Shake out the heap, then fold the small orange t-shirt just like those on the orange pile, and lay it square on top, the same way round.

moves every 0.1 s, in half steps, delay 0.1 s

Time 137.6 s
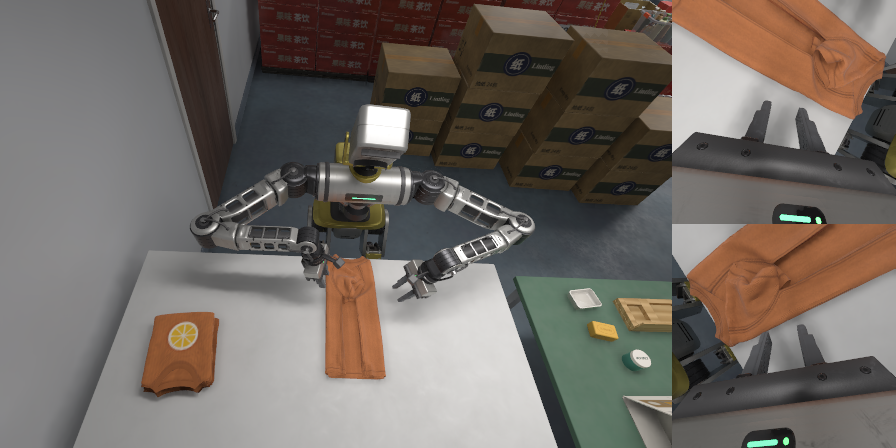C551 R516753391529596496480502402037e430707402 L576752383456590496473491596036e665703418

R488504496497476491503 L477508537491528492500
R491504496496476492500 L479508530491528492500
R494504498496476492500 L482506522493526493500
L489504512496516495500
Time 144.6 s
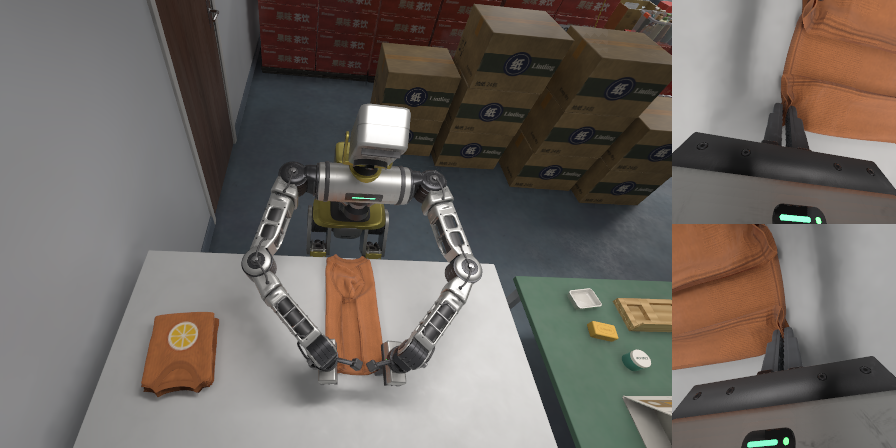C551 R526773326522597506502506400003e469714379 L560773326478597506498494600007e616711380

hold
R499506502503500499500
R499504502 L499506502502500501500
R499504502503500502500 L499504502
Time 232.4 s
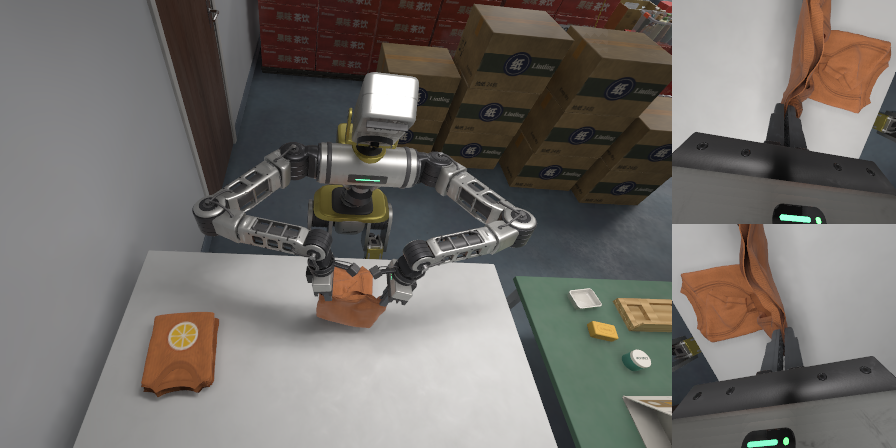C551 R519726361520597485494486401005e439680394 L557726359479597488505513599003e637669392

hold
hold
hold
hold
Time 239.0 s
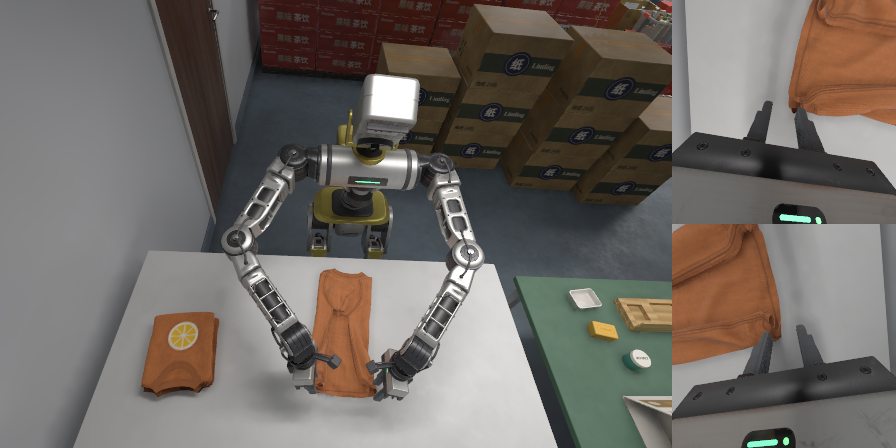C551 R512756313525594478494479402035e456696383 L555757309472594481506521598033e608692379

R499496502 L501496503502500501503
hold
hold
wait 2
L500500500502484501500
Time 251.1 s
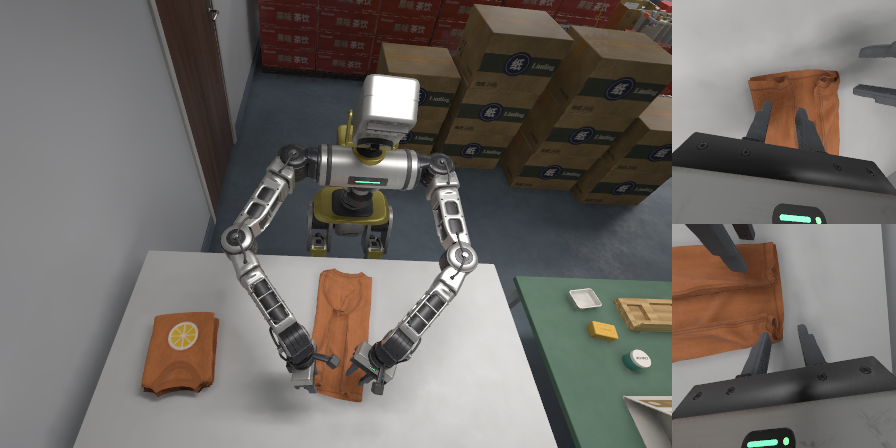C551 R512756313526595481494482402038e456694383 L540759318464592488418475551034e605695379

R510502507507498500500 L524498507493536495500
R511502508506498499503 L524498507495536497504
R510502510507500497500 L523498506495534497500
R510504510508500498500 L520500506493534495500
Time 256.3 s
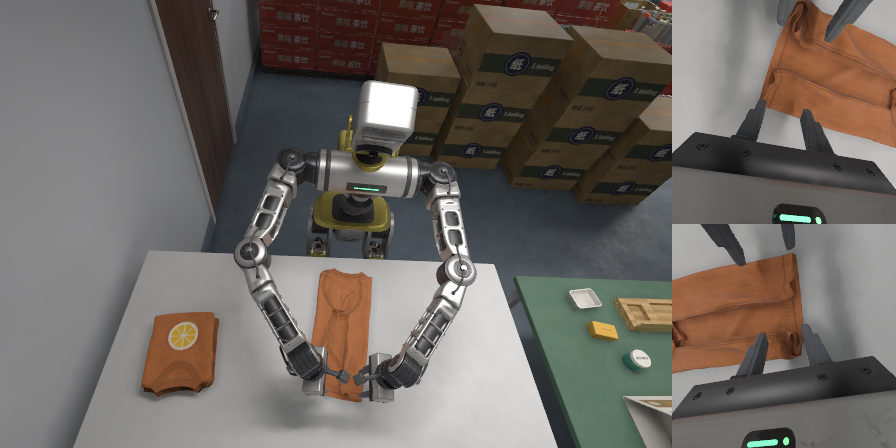C551 R519760316530595503492506401047e466698375 L545760313468594507502493600049e602696369

R484514489504506501500 L483514483503488507500
R485514490504504501500 L486516485502488508500
R489516492503504499500 L488516489502488508500
R492516494503504499500 L493518493503488507500
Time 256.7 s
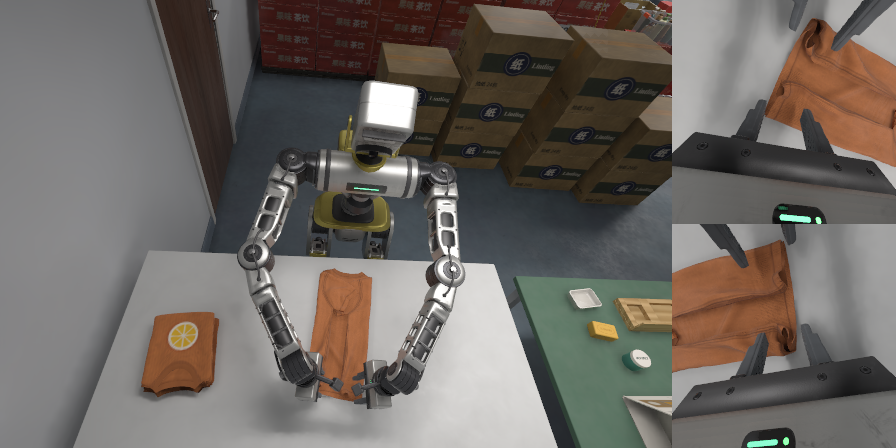C551 R515763314530595505488509401047e468699375 L541763310462592506493491599049e595698370

R497518498 L498518496
R498522499 L498520499
R498524499500502500500 L497522501
R500524500 L500522500
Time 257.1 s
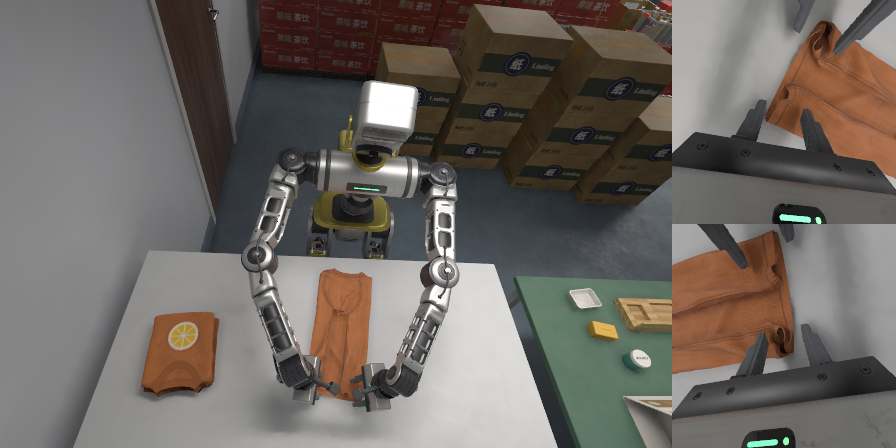C551 R515768313530595506487510401047e471701375 L541768310460591505490490599049e592700371

R502522501 L501520498
R501518503 L500516500
hold
R498502499 L500502500
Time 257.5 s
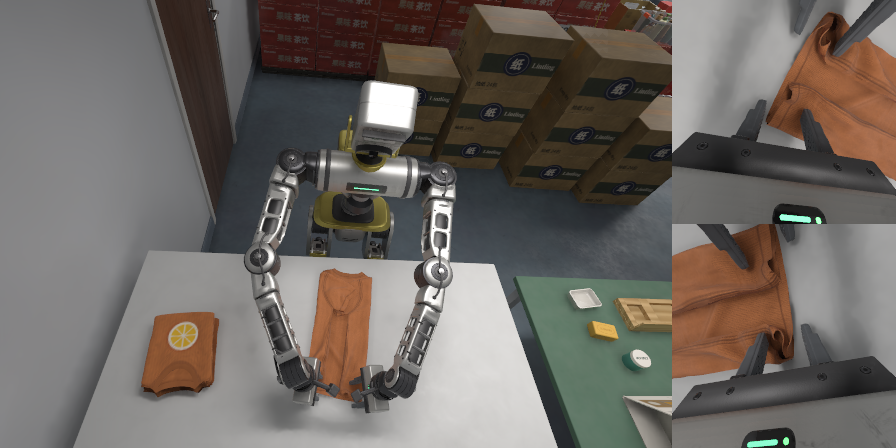C551 R515772313530595506486511402047e472703375 L541771309460591505490490599049e588702372

hold
L500500500
R500500500
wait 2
R500502500 L500502500
hold
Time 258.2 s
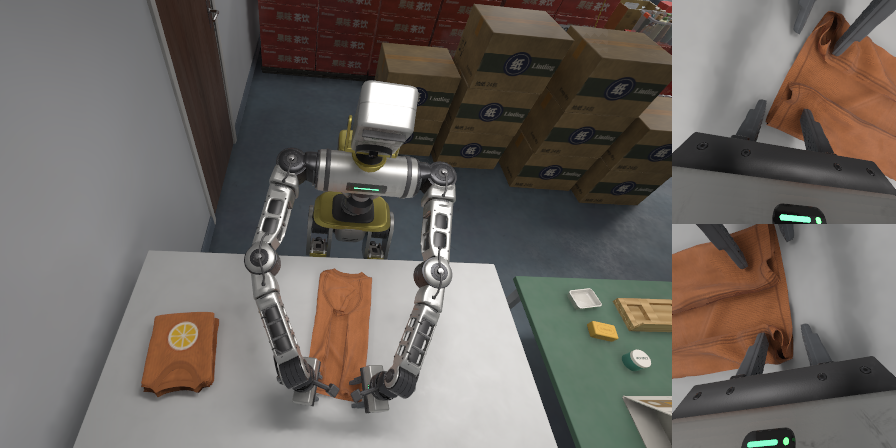C551 R515772313530595506486510402047e472703375 L541772309460591505490490599049e588702372

R502502501
R502502501500500500494 L499502502500500500494
R501502503 L499502504
R501502506500500500494 L501500506500500500493
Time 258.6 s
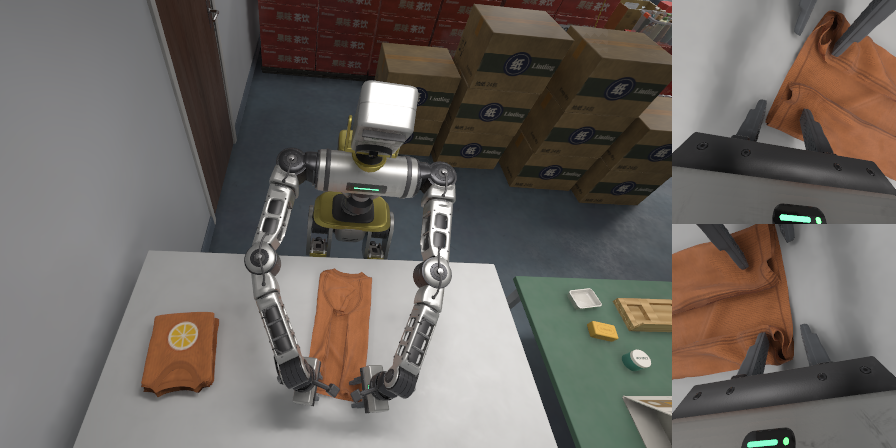C551 R515772313530595506486510402041e472703375 L540772310460591505490490599043e588703372

R500500507 L499500504
R501500506500500500494 L499500504500500500494
R501502506 L498500506
R503504507500500500494 L499502504500500500494
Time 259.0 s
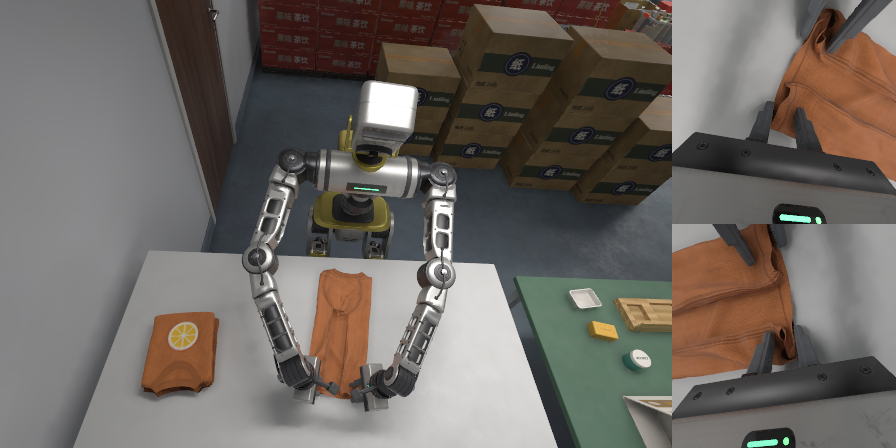C551 R515772315530595506486510401029e471703376 L540772311460591505490490599030e591703371

R503504507 L499502504
R501504506500500500494 L499500504500500500494
R501502506 L498500506
R501502506500500500494 L498502506502500501494
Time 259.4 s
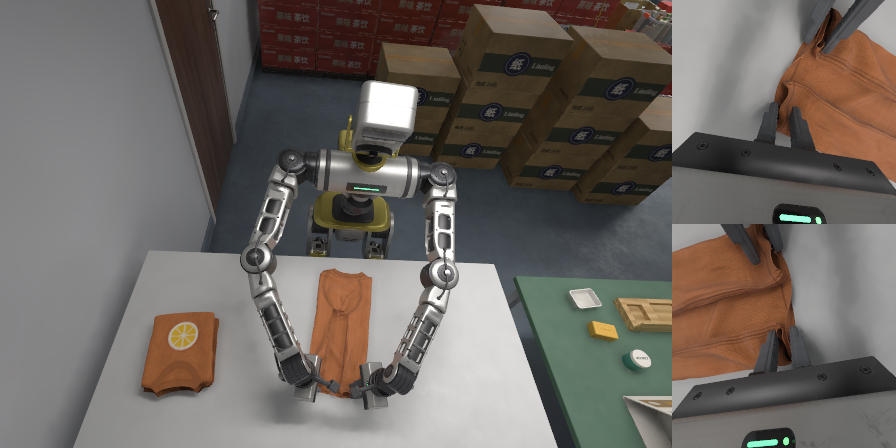C551 R515773316530595505486510401017e469704376 L540772312460592505490490599018e594703371

R500504507 L498502506
R502504508501500498496 L499502504500500500496
L501502506
R501504506 L501502506
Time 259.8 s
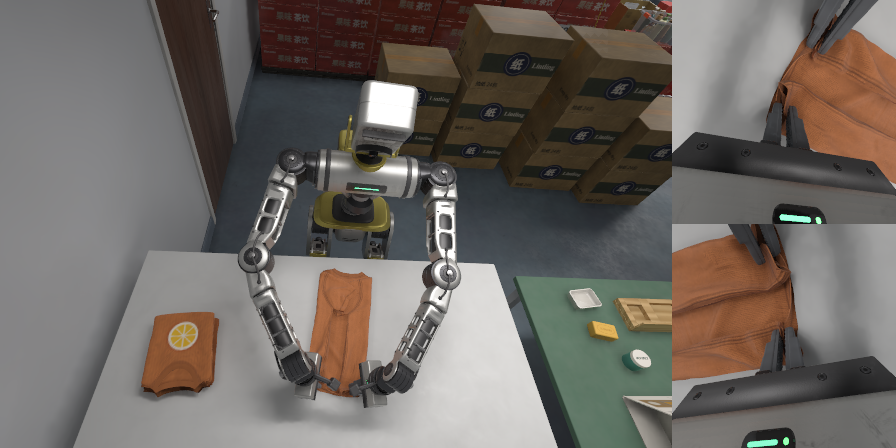C551 R516773317531595505486510401006e467704377 L540772313460591505490490599008e595704371

R500504507 L498502506
R501504506
R501504503
hold
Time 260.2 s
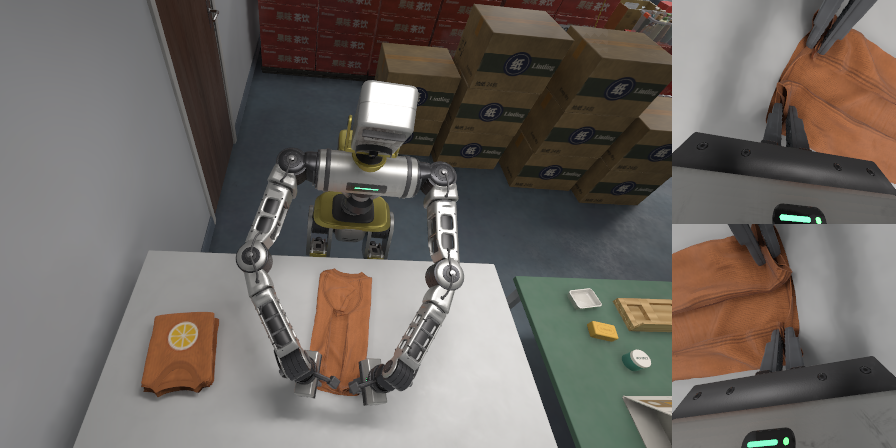C551 R516773318531595506486510402006e466704377 L540772314460591505490490599008e597704371

L500502500
hold
R500498500499498502500 L502498501
R501488503496496502500 L501488503
R501474503494496501495 L501476503501502498500
R501464503494496501500 L499466504501502498495
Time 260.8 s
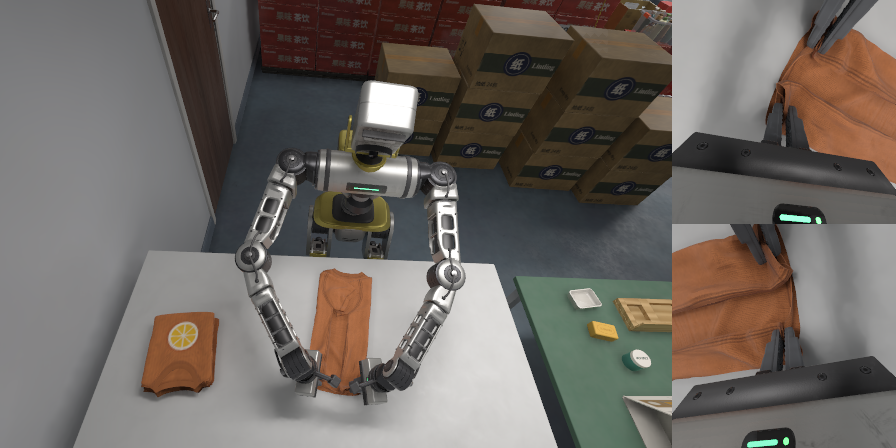C551 R516772319530595505487509401005e465704378 L540771314460591505490490599007e598704371

R501460503494496501500 L501460506501502498500
R501458503494496501500 L503460507
R501456506494496501500 L502458508498504499500
R502456508 L503458509498504499500
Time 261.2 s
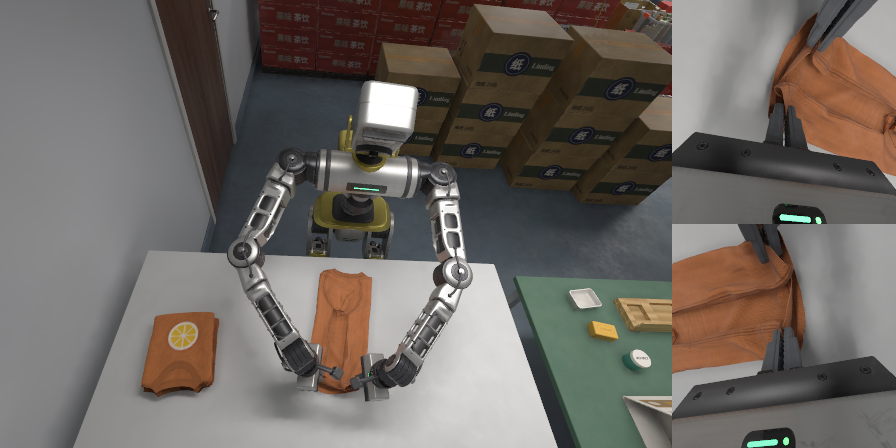C551 R516764319529596502490505401003e461701378 L540763316461592506491489599005e602700370

R504454512 L501456513497506498500
R503454517498500499500 L503454517497506498500
R504452522497500501500e475474505 L504452519496506499500e533470498
R503450524497500501500e478474504 L504450522496506499500
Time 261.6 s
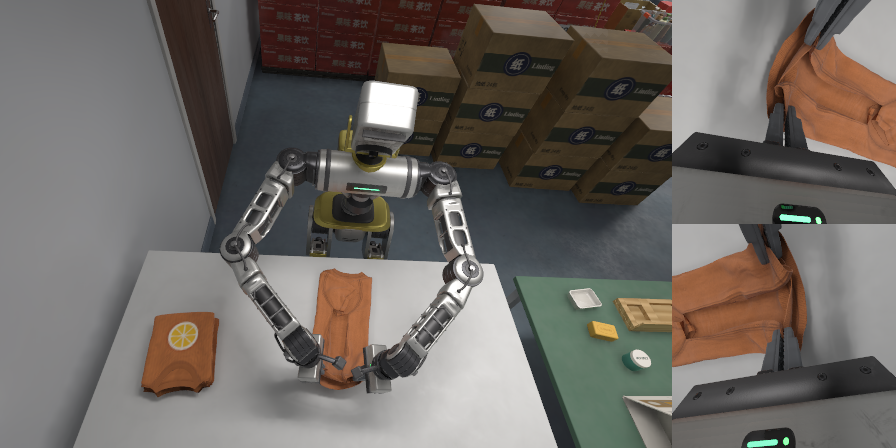C551 R516754322529596500491502400003e456697379 L541754318463593506495492600005e608696370

R505452525e478476507 L505452525497506498500
R503456527 L503454527497504498500
R504456532497500501500 L504456532494506498500
R507456539496500499500 L505456538494506498500
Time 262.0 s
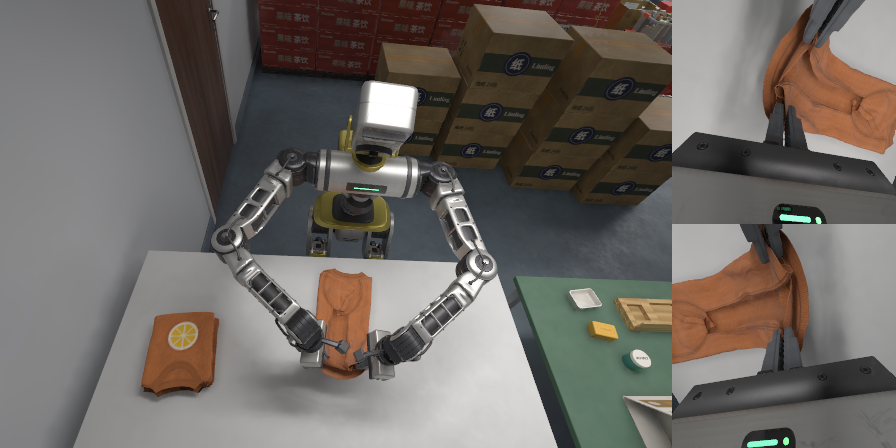C551 R517744327529596498491501400003e451691380 L541743324464593504498495600005e614689370

R507456546494500501500 L507458546494506498500
R507458553 L507456553493506495500
R509458557497500501500 L508458559493508495500
R509460557496498499500 L508462559492508497500
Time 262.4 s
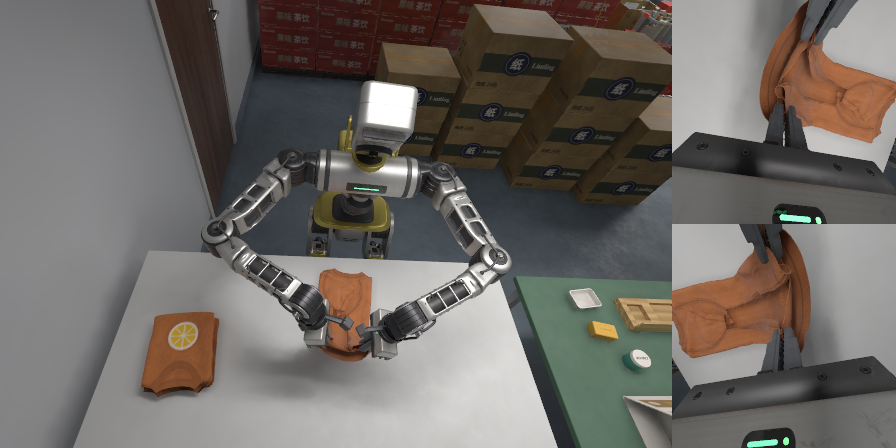C551 R518734337528596495491497400003e445688383 L543734333466594500503501600005e622685372

R508468552496498499500 L507468553494506498500
R506476543497500501500 L505474542494506498500
R504484529497500501500 L503484527495506497500
L504494512
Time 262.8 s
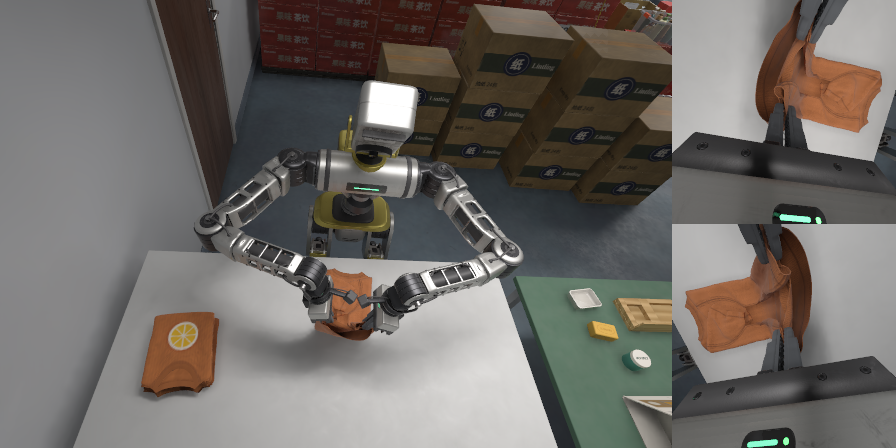C551 R520727348528596492491494401003e441685386 L544727345468595497508506600005e628681374

hold
L500500500
hold
hold
